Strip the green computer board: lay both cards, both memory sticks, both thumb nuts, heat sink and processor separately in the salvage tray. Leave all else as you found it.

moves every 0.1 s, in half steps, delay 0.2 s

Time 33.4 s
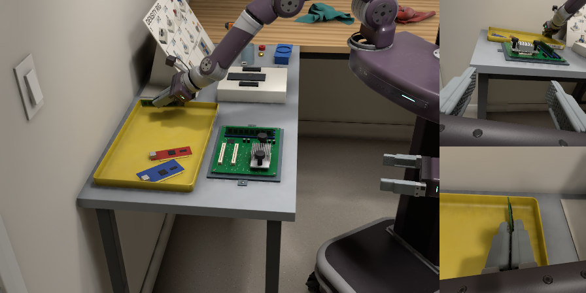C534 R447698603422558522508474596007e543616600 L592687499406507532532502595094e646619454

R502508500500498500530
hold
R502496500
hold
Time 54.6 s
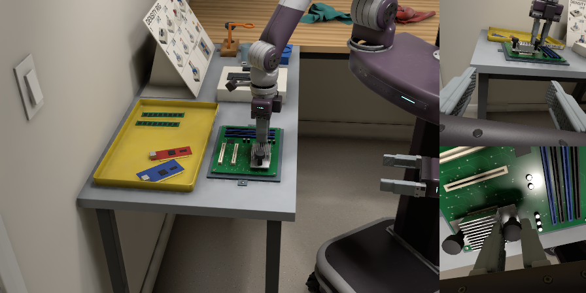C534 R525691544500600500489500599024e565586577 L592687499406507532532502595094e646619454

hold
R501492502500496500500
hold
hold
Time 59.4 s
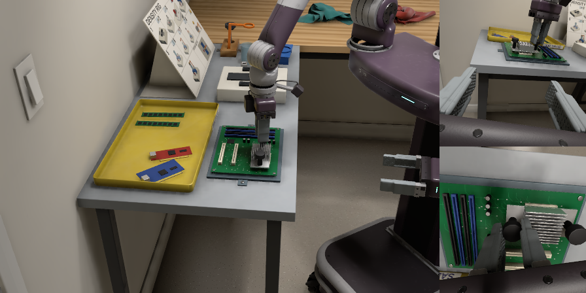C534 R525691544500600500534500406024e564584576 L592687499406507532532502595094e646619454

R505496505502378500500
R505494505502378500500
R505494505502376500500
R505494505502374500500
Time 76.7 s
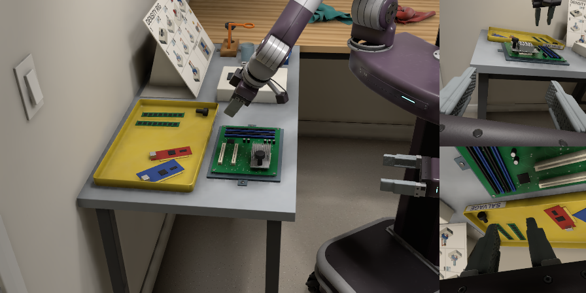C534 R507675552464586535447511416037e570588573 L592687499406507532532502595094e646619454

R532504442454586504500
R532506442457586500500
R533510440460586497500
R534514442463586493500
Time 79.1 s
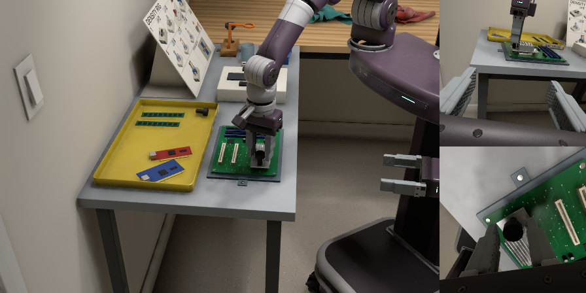C534 R522692523500600500412500547037e562595565 L592687499406507532532502595094e646619454

hold
hold
hold
hold
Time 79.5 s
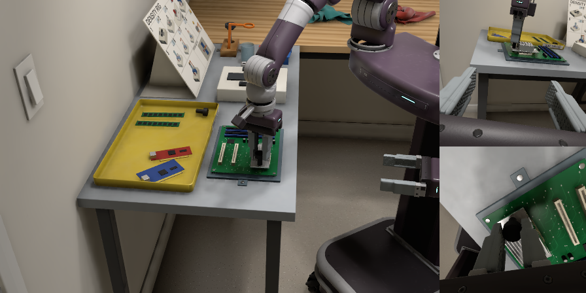C534 R522692523500600500412500547024e562595565 L592687499406507532532502595094e646619454

hold
R501498502500450502500
R501498502500402502500
R501498502500380502500
R501498502500378502500
R501496502500376502500
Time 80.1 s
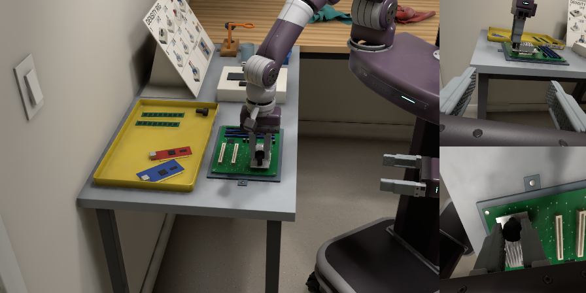C534 R522692523500600500402500482024e562595565 L592687499406507532532502595094e646619454

R503496503500378502500
R503496503500378502500
R503496503500380502500
R503496503500378500500
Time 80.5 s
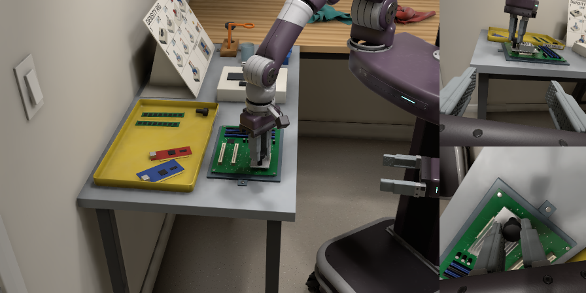C534 R522692523500600500442500418024e562595565 L592687499406507532532501595094e646619454

R503496503500378500500
R503496503500380500500
R505496503500378500500
R505496505500378500500
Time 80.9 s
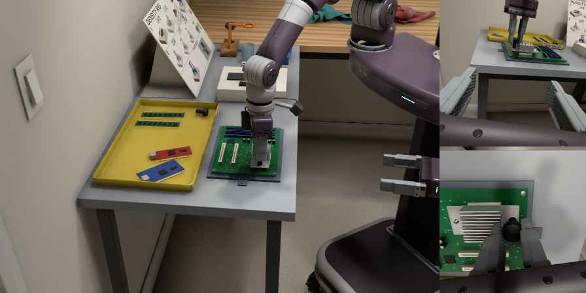C534 R522692523500600499537500407024e562594565 L592687499406507532532502595094e646619454

R505494505500378500500
R503494505502380500500
R503494505502380500500
R503494505501378502500
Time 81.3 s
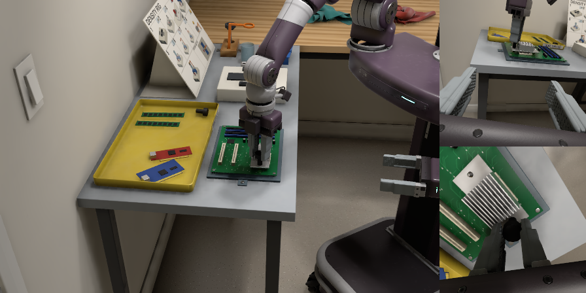C534 R522692523500600499595499470024e562594565 L592687499406507532532501595094e646619454

R503494505501378502500
R503494505501380502500
R503494505500380502500
R501494504500378502500
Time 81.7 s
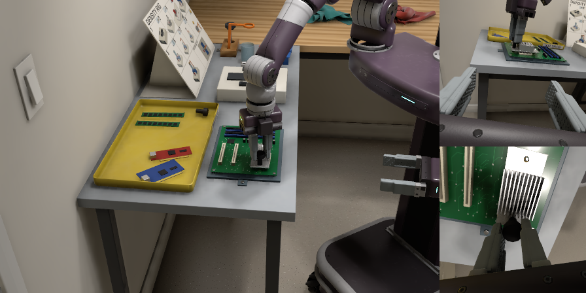C534 R522691523500600500589500545024e562594565 L592687499406507532532501595094e646619454

R501492504500378502500
R501492504500378502500
R501492504500378502500
R501492504500380502500
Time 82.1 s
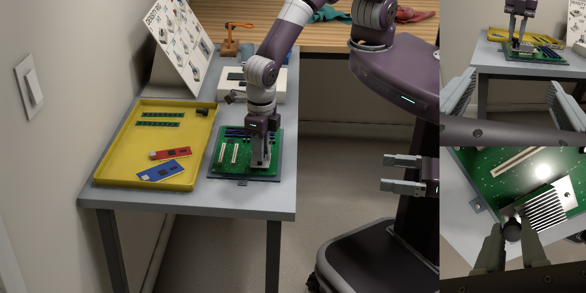C534 R522691523501600500521500598024e562594565 L592687499406507532532501595094e646619454

R501492504500386502500
R501492504500428502500
R501492502500472500500
hold
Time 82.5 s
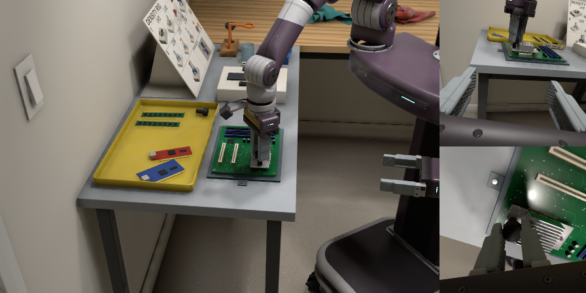C534 R522691523500600500449500586024e562594565 L592687499406507532532501595094e646619454

hold
R501494502498550500510
R501494502498600500500
R501496504500622500500
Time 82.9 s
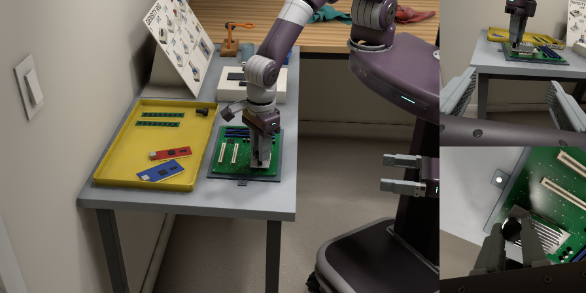C534 R522691523500600500458500591029e562594565 L592687499406507532532502595094e646619454

R501500504500622498500
R500502502500622498500
R500500502500620500500
R501498502500622500500
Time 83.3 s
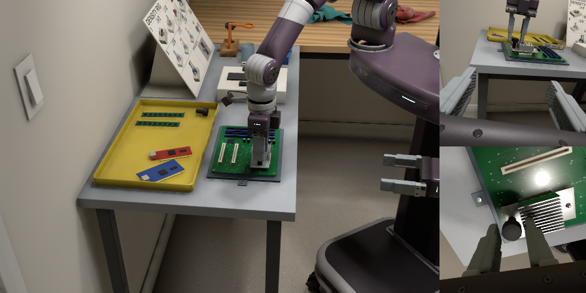C534 R522691523500600500554500584034e562593565 L592687499406507532532502595094e646619454

R501498502500622500500
R501498502500622500500
R501500502498622500500
R501498502498620500500
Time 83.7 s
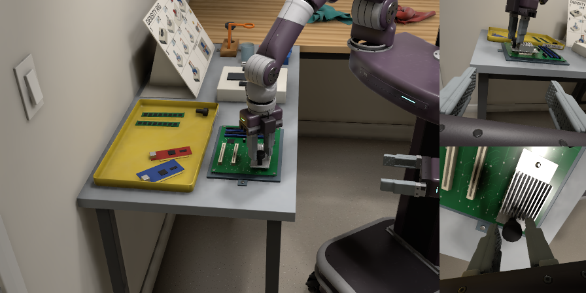C534 R522691523500600500598500522034e562593565 L592687499406507532532502595094e646619454

R501498504499622498500
R500498502500622498500
R500500502500620500500
R501498502500620500500
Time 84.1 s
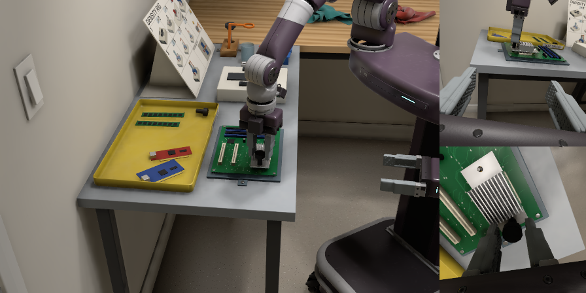C534 R522691523500600500578500438034e562593565 L592687499406507532532502595094e646619454

R501498502498622500500
R501498502498622500500
R501498502498620500500
R501498502500620500500
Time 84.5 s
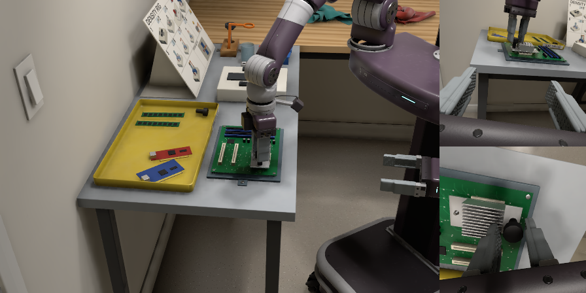C534 R522691523500600500501500400034e562593565 L592687499406507532532502595094e646619454

R500498502500622500500
R500498502498624500500
R501498502498622500500
R501498502498620500500
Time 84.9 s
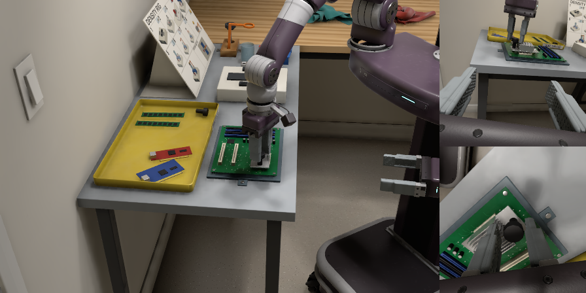C534 R522691523500600500417500444034e562593564 L592687499406507532532502595094e646619454

R501500502500622500500
R500498502500622500500
R501498502500616500466
R501498502498574500500
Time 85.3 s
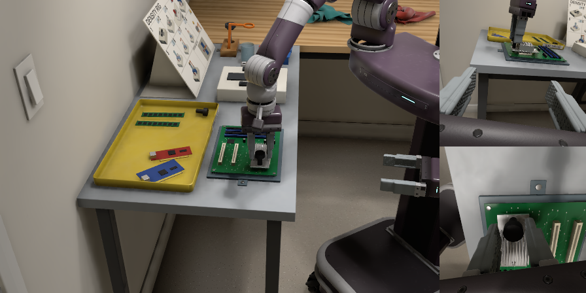C534 R522691523500600500404500530034e562593564 L592687499406507532532502595094e646619454

hold
hold
R501498502500490500500
R501498502500450500500
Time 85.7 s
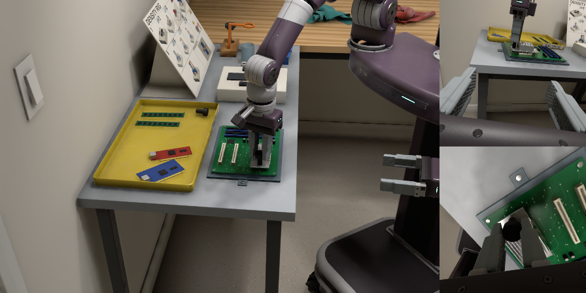C534 R522691523500600500413500549024e562593564 L592687499406507532532502595094e646619454

R501498502500406500500
R501498502500384500500
R501498502500380500500
R501498502500378500500
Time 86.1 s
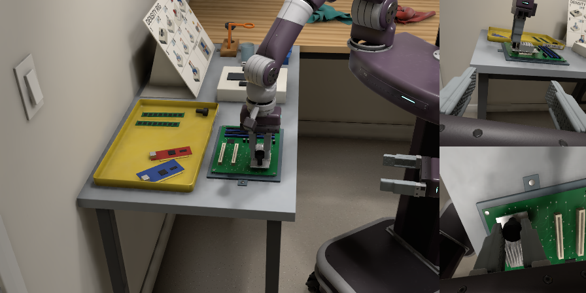C534 R522691523500600499401500485024e562593564 L592687499406507532532502595094e646619454

R503498503500376502500
R503496503500376502500
R503496503500376502500
R503496503500378502500
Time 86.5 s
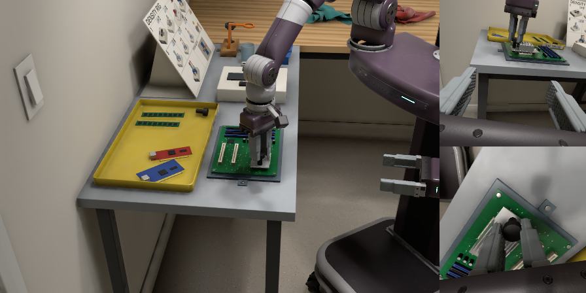C534 R522691523500600499450500413024e562593564 L592687499406507532532501595094e646619454

R503496503500378500500
R503496503500380500500
R503496503500378500500
R503496505502378500500
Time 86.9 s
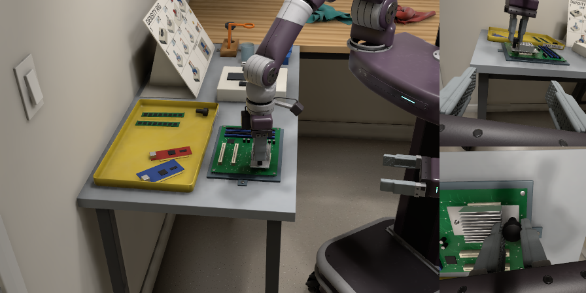C534 R522691523500600499536499407024e562593564 L592687499406507532532502595094e646619454

R503496505501378502500
R503494505501380502500
R503494505501380502500
R503494505502378500500
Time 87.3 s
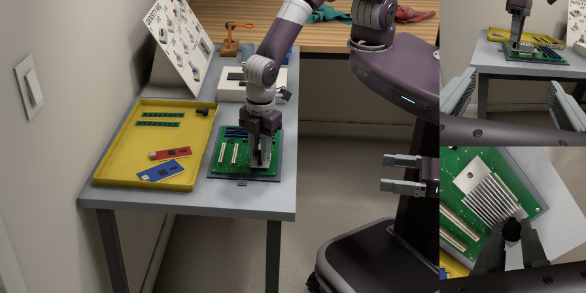C534 R522691523500600499591500459024e562592564 L592687499406507532532501595094e646619454

R503494505501378502500
R503494505501378502500
R503494505501378502500
R501494504501378502500
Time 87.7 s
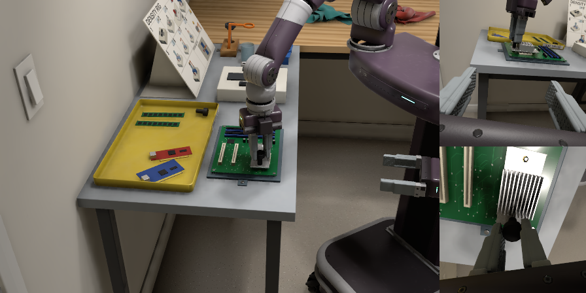C534 R522691523501600499589500545024e561592564 L592687499406507532532501595094e646619454

R501494504500378502500
R501494504500378502500
R501492504500378502500
R501492504500376502500
